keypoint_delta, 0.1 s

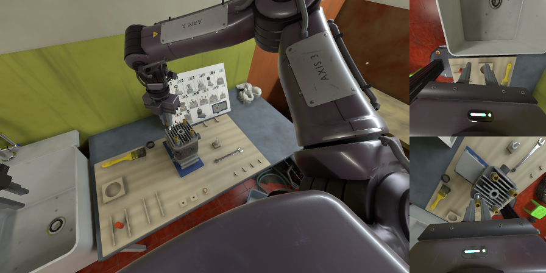R -141 429 403, 1 100 0, 96 -1 -29, 12. L -516 446 126, 0 100 0, -36 0 93, 30. Base. Head -28 52. Camera 1499, 0 79 61, 100 0 0

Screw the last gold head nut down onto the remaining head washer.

R501511500510499497487500504 L500500500 B500500500
